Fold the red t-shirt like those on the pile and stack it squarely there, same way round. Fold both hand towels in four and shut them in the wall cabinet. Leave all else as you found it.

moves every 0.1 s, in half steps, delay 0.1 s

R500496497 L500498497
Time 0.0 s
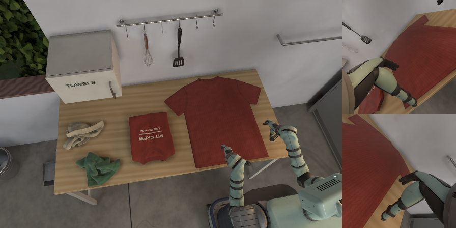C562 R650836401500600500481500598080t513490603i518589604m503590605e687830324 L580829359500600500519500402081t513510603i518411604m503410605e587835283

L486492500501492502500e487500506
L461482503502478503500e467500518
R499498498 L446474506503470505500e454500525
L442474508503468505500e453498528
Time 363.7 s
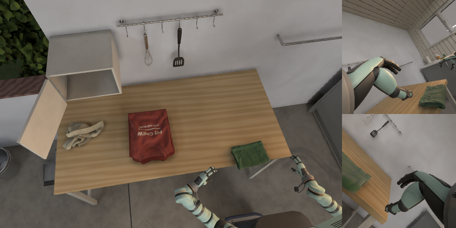C562 R684851353489579560486439578059t512503604i518575605m503576605e748848262 L560825329572557540473576440058t513496604i518426605m503425605e576852261

R491508494503498500500i500501500m500501500 L564550511504470512500t500502500i499498500m500498500e599524460
R491508494506498501500t500499500 L565550513502470510500e602516458
R492508496506500501500 L561548511502472510500e595508454
R496504498 L538528505503482508500e534508444
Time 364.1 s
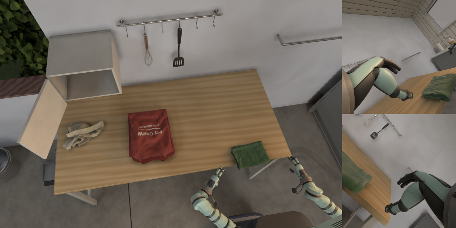C562 R682853353488577563485436576061t512503605i518576605m503576605e746849260 L574837333555561557481575437061t513497604i517424605m503424605e598856252

Le463508436
Le425504430
L496498498e416496432
Le414488436
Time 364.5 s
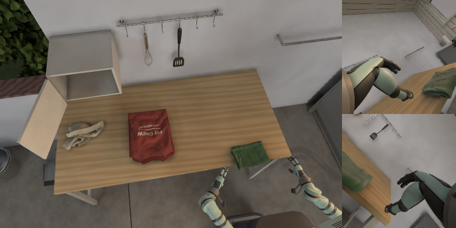C562 R681853353488577563486436575061t512502605i518576605m503576605e746849260 L577840333550562560483575436062t513498604i517423605m503423605e585857237

Le411480442
Rt500499500i500501500m500501500 L504498499502498499500t500502500i500499500m500499500e419474449
R498500497503500500500 L528518505502488503500e485490461
R492506496 L553540509503476508500t500502500i500498500m500498500e550506467
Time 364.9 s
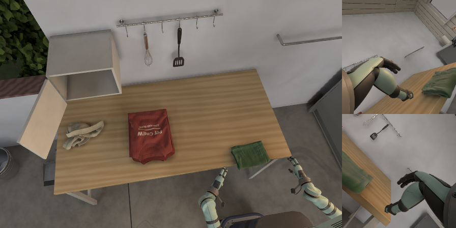C562 R681853353488576563486436575062t512502605i518577605m503577605e746849260 L578841334549562561483575436063t512498604i517423605m503423605e572853227

R494508495504498502500 L565550513504470509500e570510468
R492510496506498501500t500498500i500502500m500502500 L568550514502468510500t500502500i500498500m500498500e570506471
R478524500508500501500 L568550514504468512500e572504477
R462538502512500504500 L565550513504468512500t500502500i500498500m500498500e576502484
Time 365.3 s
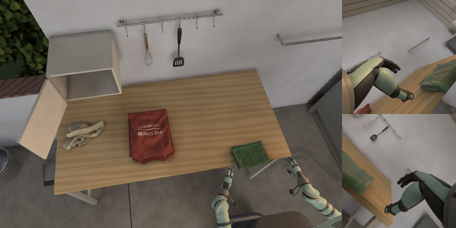C562 R679856352487575565485433573063t512501605i518577605m503578605e745850259 L589851337532564570491576435066t512500604i517421605m503421605e584854222

R452546501514498502500t500498500i500502500m500502500e455518488 L562552515504472509500e567500495
R450546501514498502500t500498500e452516490 L561552518506476508500t500502500i500498500m500498500e558498503
R451546503515500504500t500498500i500502500m500502500e449514494 L561554521507476507500
R452548501515498504500t500498500i499502500m500502500 L561556521508476509500t500502500i500498500m500498500
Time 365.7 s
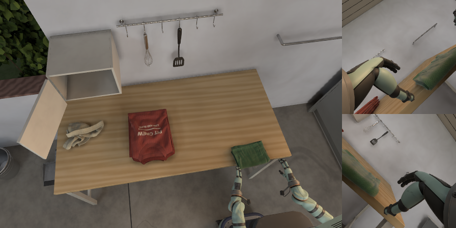C562 R669867353485566573487425565069t512498604i518580605m503580605e732854256 L605865341509562578500578438071t512502604i517419605m503419605e601854221

R452548501514498502500t500498500i499502500m500502500 L564554521508478509500
R455544505514498502500m500502500 L559550522507478507500e520506540
R467526516i500501500 L533532526502486503500e500508542
R483506529503500500500 L503512532e489508540
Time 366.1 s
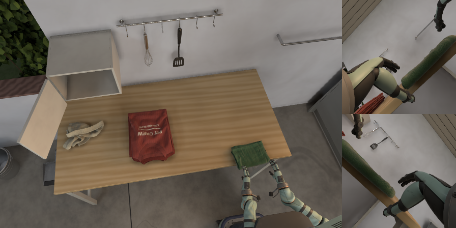C562 R659877355483558580488418557073t512496604i517582605m503582605e724856260 L617877346492557582506582443074t512504604i517417605m503418605e606855229

R491498536 L492500535e486506536
R494498536 L491496536500500500500e485506537
R494496533 L492496535e483504539
R494494533 L493496532e482502537
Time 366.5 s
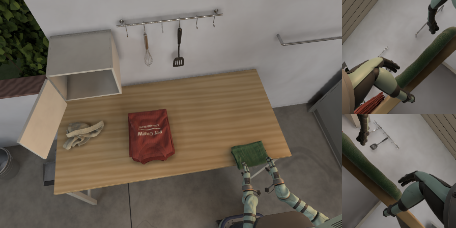C562 R656877363483557580488418556074t512496604i518583605m503583605e721856267 L616877355491557581506582443074t512504604i517417605m503418605e602856237

R495496521 L495496521e487502524
R499496506
hold
hold
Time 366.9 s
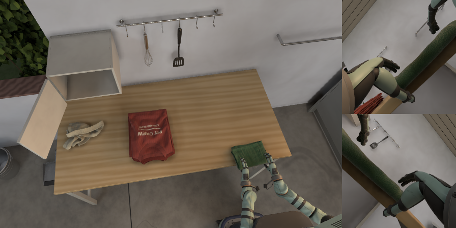C562 R656877367483558580488418556074t512496604i518583605m503583605e720856270 L615877359491557581506582443074t512504604i517417605m503418605e600857240

hold
hold
L497498500
R499498498 L497498500
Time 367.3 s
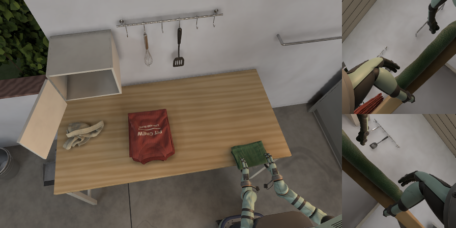C562 R656877367483558580488418556074t512496604i518583605m503583605e720856270 L615877359491557581506582443074t512504604i517417605m503418605e600857240

R499498498
L499498498
hold
hold
R499506498 L499504496
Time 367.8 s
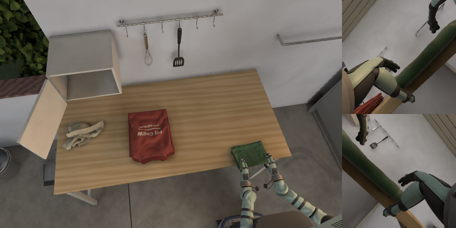C562 R656877367483558580488418556074t512496604i518583605m503583605e719856270 L615877359491557581506582443074t512504604i517417605m503418605e600857240

R496512498 L498512494
R495514496 L497516495
R495516496 L497516495
R495516496 L497516492
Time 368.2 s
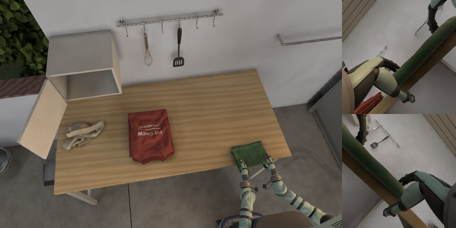C562 R655880367483557580488418556074t512496604i518583605m503583605e719856270 L614881358491557581506582443074t512504604i517417605m503418605e598857241

R497514495 L499514491
R499508491 L500506493
R502500486 L501500492
R503498483 L501498492
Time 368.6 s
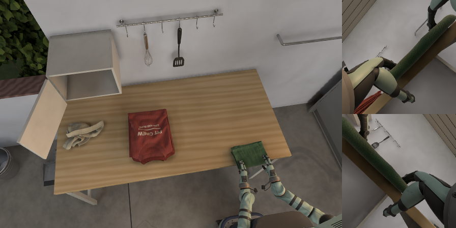C562 R654883365483558580488418556074t512496604i518583605m503583605e718856270 L614883357491557581506582443074t512504604i517417605m503417605e596857241

R503498483 L501498492m500500501
R503498483 L501498492
R502496486i500499500 L501496492t500498500i500502500m500502501
R501484492t501506501i500495501m500498500 L500486497t500493501i500503501m500503500
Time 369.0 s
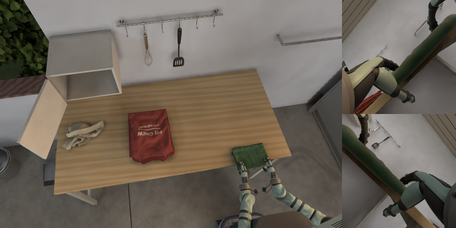C562 R655883362483558580488418556074t512496604i518583605m503583605e719856268 L614883355491557581506582443075t512504604i517417605m503416606e596857240

R499474498t500502500i500497500m500497500 L500474503t500498500i500502500m500501500
R500470503t500507501i500495501 L500468503t500495501i500503501m500501500e513498494
R500470503t501517501i500489501m500494501 L498472501t501486501i500510501m500504500e507498495
R498480501t500502500i500497500m500496501 L500482500t500498500i500502500e503500498
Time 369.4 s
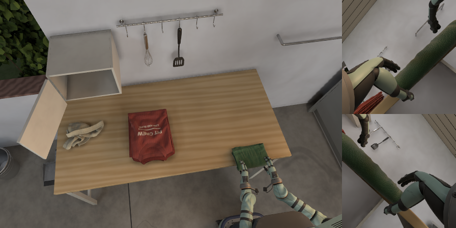C562 R655878362483558580488418557062t513503605i518577606m503580605e720856266 L614878356492558581506582443064t513497605i517422606m503419606e598857238

R498492501t500503500i500498500m500497500 L500492500t500500499m500504500e501502502
Rt500512498i500492499m500494499 L501496502t500503499i500498499m500505500e500500503
R500498500t500499499i500499499m500496499 Lt500500499i500503499m500505500
R500498500t500498499i500498499m500495500 L500498500t500497500i500507500m500505500
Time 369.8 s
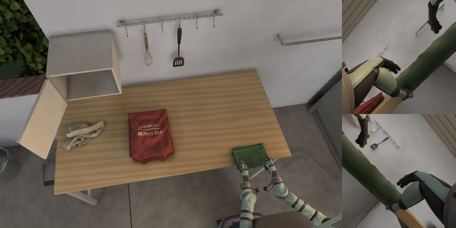C562 R655878363483558580488418556046t513513605i517569606m503574605e719856267 L614878356491557581506582443059t513496605i517424606m503425606e598857238

R500498500t500502499i500498499 L500498500t500496500i500504500m500505500
Rt501517497i500489499m500494499 Lt500495500i500504500m500505500
R498498501t500503500i500495500m500496500 L500498500t500493500i500505500m500505500
Rt500501500i500497500m500495500 Lt500496500m500505500
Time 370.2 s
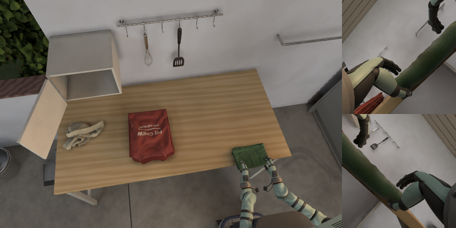C562 R654878363483558580488418556035t513519604i518564605m503568605e719856267 L614878357491557581506582443048t513491605i517430606m503431606e598857239

Rt499499501i500497501m500496501 L500498500t500494500i500506500m500505500
R500498500m500495500 L501498502t500496500i500505500m500506500
Rm500495500 Li500505500m500506500
R500498500t501507499i500495499m500497499 Lt500496500i500505500
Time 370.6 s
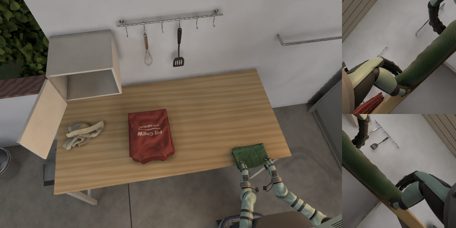C562 R654878363483558580488418556034t513516604i517562606m503564605e719856267 L614878357491557581506582443038t513487605i517436606m503436606e598857239

Rt502521494i500486496m500493498 Lt500496500i500506500m500505500
Rt503533487i499478492m500489496 Lt500496500
R499496498t503533486i499478492m500488497 Lt500495500
Rt503524490i500483494 Lt501487497i500510497m500505498
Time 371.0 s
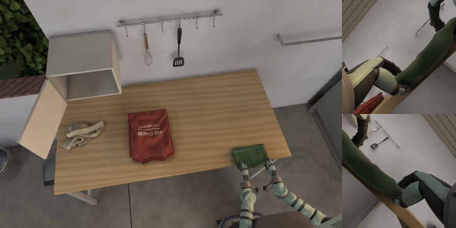C562 R654878364483558580488418556012t513531601i517553603m503557603e719856267 L614878357491557581506582443029t513483605i517441606m503441606e598857239

Rt503516494i501486496m500494499 Lt502475492i500518494m500510496
Rt503513495i501488496 Lt503469487i500522491m500513495
Rt502511496i499489497m500495499 Lt502475489i499517493
Rt502512496i499488497m500494499 L500496500t502476489i499518493m501509497
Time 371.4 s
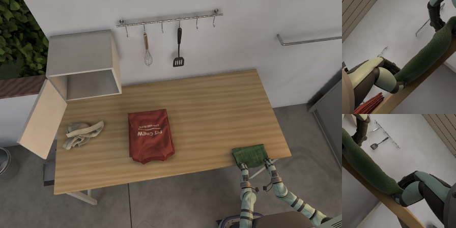C562 R654878363483558580488418556009t513532602i518553604m503555604e719856267 L615878357491557581506582443010t514471602i519449604m503447603e598857239

R500496500t503519492i499483494m501492498 Lt503474488i498520492m501510497
Lt503474487m501511496
Rt502518493i499485495 Lt502476489i497518493m500511497
Rt502520492i499484494m500492498
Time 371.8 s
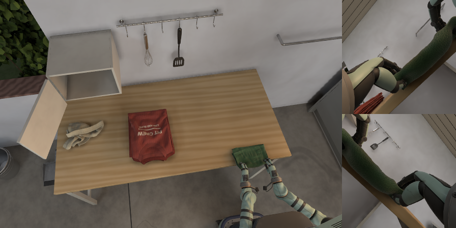C562 R654878363483558580488418556009t513531602i518552605m504554604e719856267 L614878357491557581506582443009t515471603i522451604m504449604e598857239

Rt504527486i498478490m500489496
Rt504529484i498477489m500488495 Lt501471486i492518492m500512495
Rt504530484m500488495 L500498500t501468484i491519491m500513494
R500496503i498477489 Lt502468483i492521490
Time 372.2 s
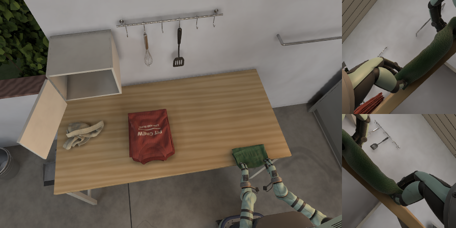C562 R654878363483558580488418556008t513532603i518551605m504553605e719856267 L615877357492557582506582443008t514471603i519451605m503450605e598857239

Rt504530483m500488495 Lt503468483i497524488m501513494
Ri498476489 Lm501514494
Rt505530483m500487495 Lt504467483
Ri499476488 Li497524488
Rt504531483i498476488 Lt504467482
Rt504532482i498475488m500487494 Lt504466482i497525487m501514493
